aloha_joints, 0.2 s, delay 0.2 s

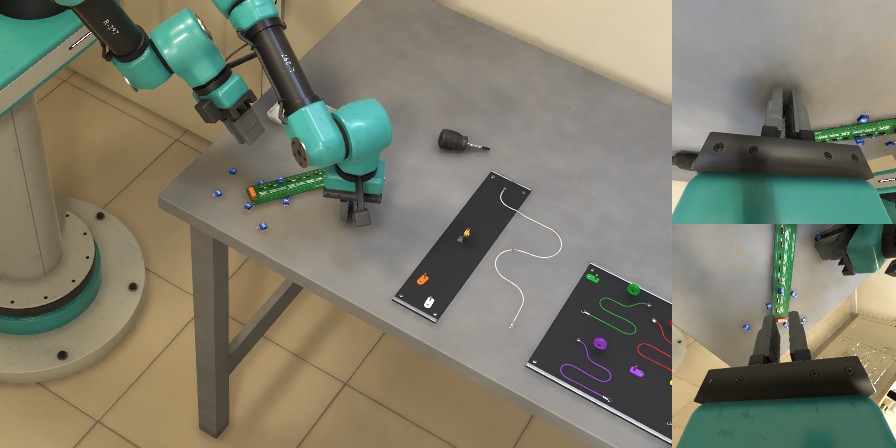R joints -16 43 123 -134 29 63, 626 0 103, 61 8 -79, 78 -23 58, 15. L joints -17 77 45 -21 66 -36, 818 25 12, -1 1 -100, -89 -45 0, 8. Camera 1380 -1098 1416, -30 58 -75, 84 53 7
[-0.292, 1.338, 0.790, -0.372, 1.152, -0.631, 0.09, -0.287, 0.757, 2.150, -2.336, 0.515, 1.094, 0.16]

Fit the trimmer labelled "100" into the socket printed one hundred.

[-0.302, 1.306, 0.788, -0.341, 1.209, -0.623, 0.06, -0.300, 0.765, 2.151, -2.325, 0.548, 1.071, 0.16]
